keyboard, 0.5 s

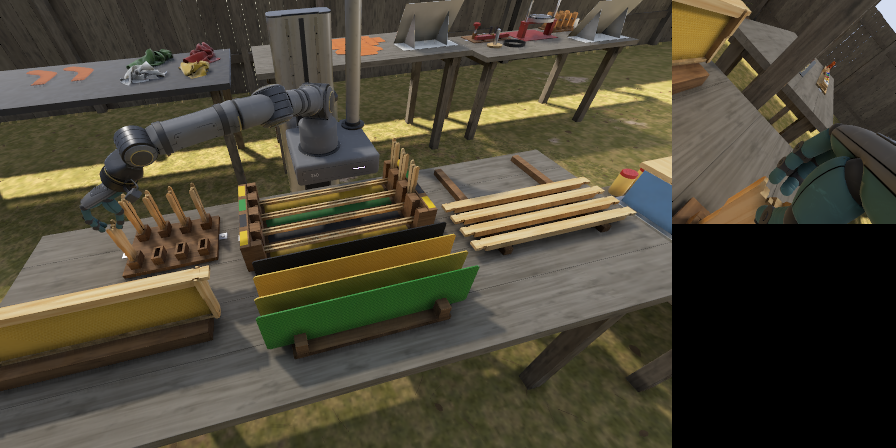R -529 467 503, -13 99 -3, -96 -14 -25, 20, tips 12 23 104, 18 55 106, 3 56 105. Base. Camera 613, -2 69 72, 100 3 0

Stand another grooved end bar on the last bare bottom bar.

> f5 w1
